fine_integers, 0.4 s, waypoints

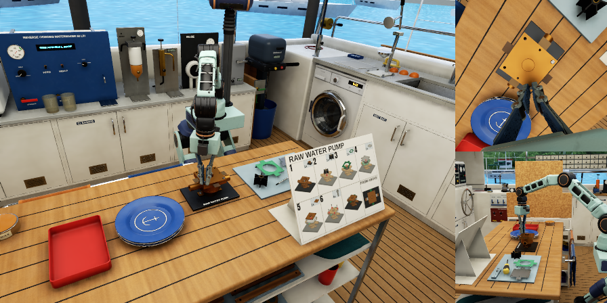R 580 -295 114, 1 0 -100, 59 81 0, 8. Base. Camera 1385 -662 745, -75 43 -50, 47 88 5
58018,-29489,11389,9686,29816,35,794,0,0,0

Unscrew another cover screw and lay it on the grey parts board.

57965,-29568,11593,-5111,30924,-6,0,-12,7,-1
